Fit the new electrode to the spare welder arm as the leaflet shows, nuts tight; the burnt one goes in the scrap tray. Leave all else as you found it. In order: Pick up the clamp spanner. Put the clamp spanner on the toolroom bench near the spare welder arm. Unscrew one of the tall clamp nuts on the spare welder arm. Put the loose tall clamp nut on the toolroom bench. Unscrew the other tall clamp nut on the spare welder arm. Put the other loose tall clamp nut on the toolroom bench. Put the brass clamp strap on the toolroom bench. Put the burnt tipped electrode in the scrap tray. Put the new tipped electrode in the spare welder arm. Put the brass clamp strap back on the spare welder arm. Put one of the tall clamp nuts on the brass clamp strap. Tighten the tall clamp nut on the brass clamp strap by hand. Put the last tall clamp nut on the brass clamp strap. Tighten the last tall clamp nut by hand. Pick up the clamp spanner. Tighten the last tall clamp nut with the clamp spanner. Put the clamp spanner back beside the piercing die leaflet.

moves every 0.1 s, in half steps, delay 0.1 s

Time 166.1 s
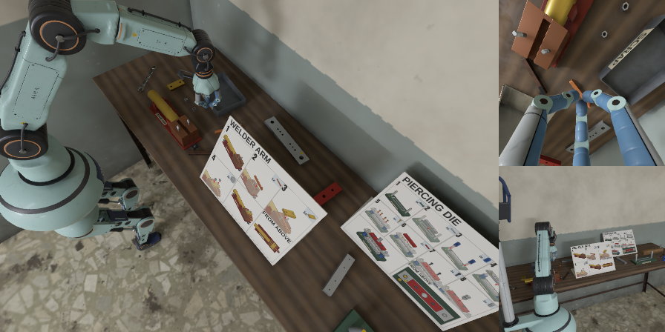C561 R472692426502600503566497575016t500482647i513508646m487507646e397594395

R491502402498456501500
R491510404498454501500
R492526408496450501500
R494548424496446501500
R494572445498444501500
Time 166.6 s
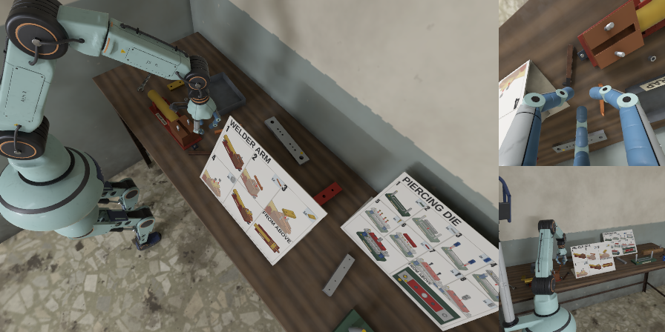C561 R470695403501600502531498595029t500478647i520511646m480511646e395590387

R497580467498450501500
R499576485496462501500
R499552498497476499500
R498524501
R498504501500498500500
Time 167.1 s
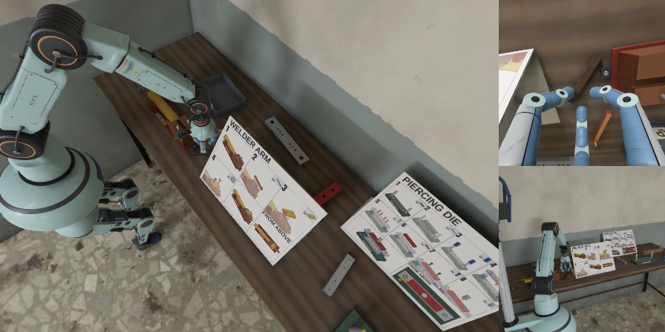C561 R470713397500600500496500600029t500478647i520511646m480511646e402596386

hold
hold
hold
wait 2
R501520502t500498500i501501500m499501500
R501542504
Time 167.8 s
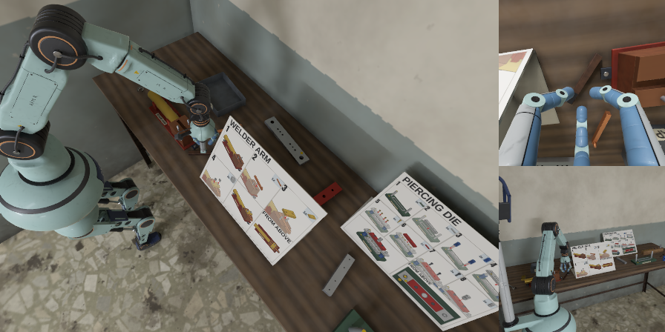C561 R470713397500600500496500600029t500478647i520511646m480511646e403596387

R501546504
R501538502
R498532501
R498528501
R500516500
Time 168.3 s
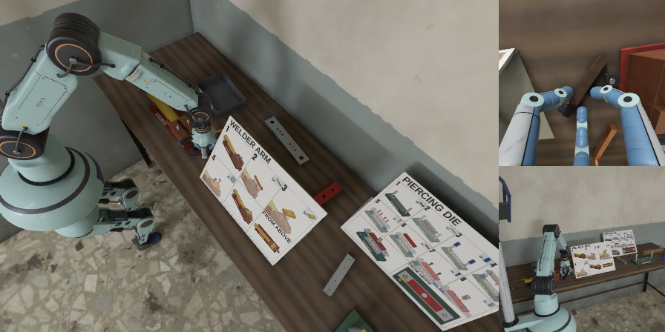C561 R469724398499600500496500600032t500476647i521512646m479512646e408601388

hold
hold
Rt500506500i495497500m505497500
Rt500512500i490494500m510494500
Rt500507500i495497500m505497500
Rt500508496i490494495m511494495
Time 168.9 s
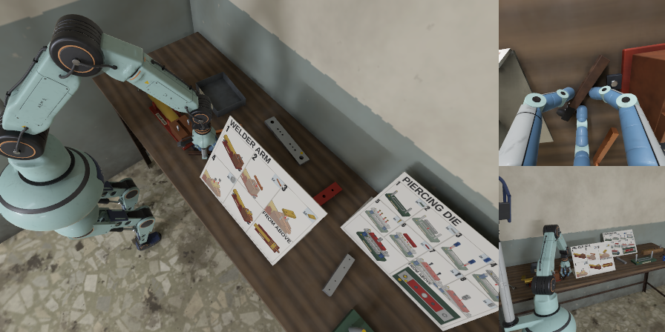C561 R470725398500600500496500600023t500481647i517510647m483510647e408602388

Rt500516490i482488487m518488487
Rt500520487i478486483m522485483
Rt500521487i483486487m516486487
Rt500524486i486485489m513485489
Ri487485490
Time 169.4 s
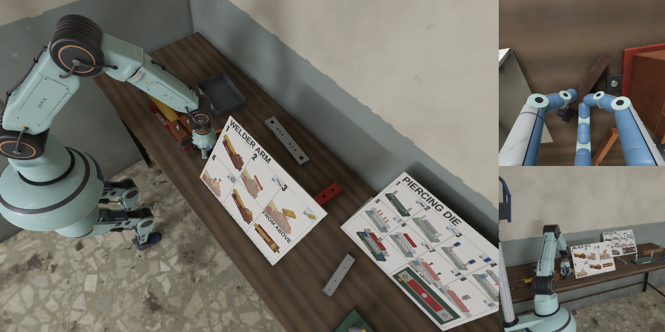C561 R470726398500600500496500600008t500483645i506508642m494508642e409602388

Rt500523487i488484489m512484489
Rm512483489
R500498500
R500490500i489483489m511483489
R500480500
R500476500
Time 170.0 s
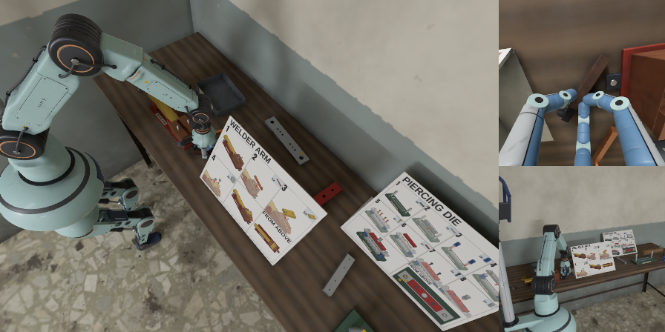C561 R470724398500600500496500600007t500483646i506507642m494507642e408601388

R500476500i490483490m509483490
R500484500
hold
Rt500524486i491482490m508482490
hold
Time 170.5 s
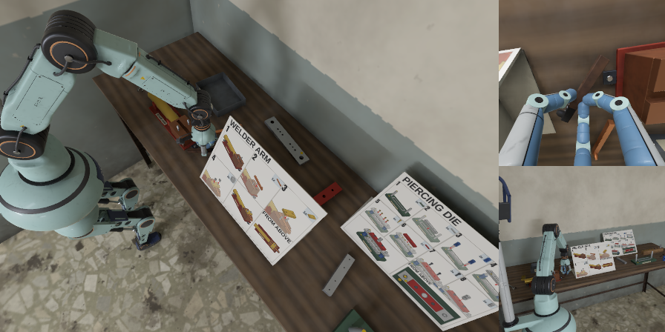C561 R470720398500600500496500600007t500483646i506507643m494507642e406599388

Ri492482491m507482491
R500498500
Rt500525485i493482490m506482491
Rt500523487i483487485m518487485
hold
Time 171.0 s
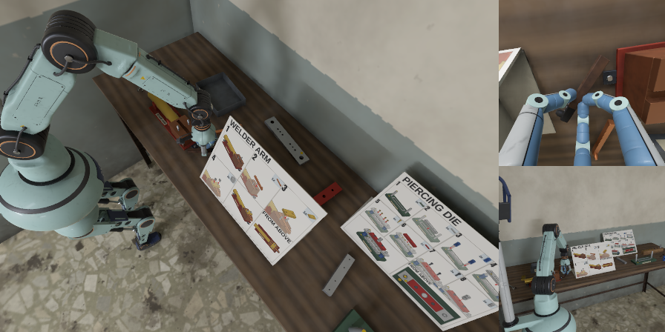C561 R470720398500600500496500600007t500482646i506506643m494506643e406599388

hold
R505476503500504500500
R511452509500510500500
R516442524502516499500
R522448541502522499500
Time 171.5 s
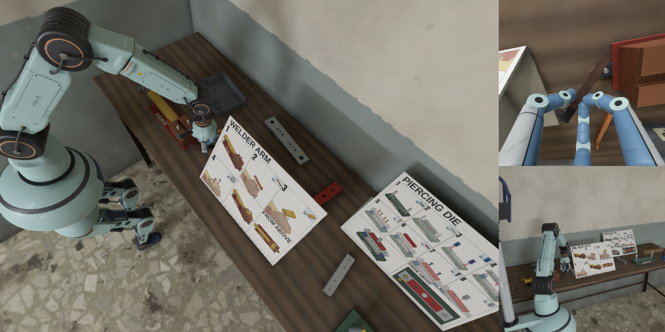C561 R472712400500600501503499600007t500483646i505507643m494507642e404597388

R528464565502528499500
R530480583503534501500
R531490593503538501500
R532494597502538499500m516486486
R526496597501538497500m511485489
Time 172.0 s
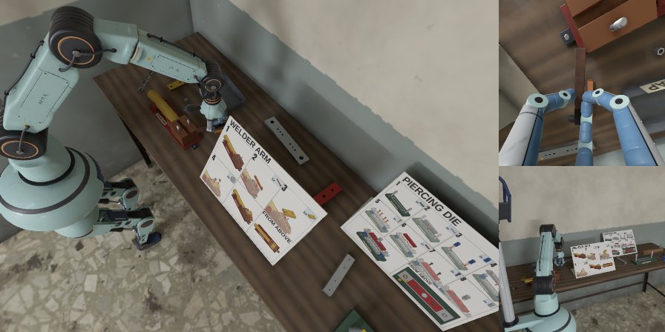C561 R480707421500600502533498594009t500483646i512503644m504508638e407603396

R520498599503538497500t500522488i475491483m506486492
R514500599504536499500
R508500599502536499500
R502500601501536497500
R497500600503534497500
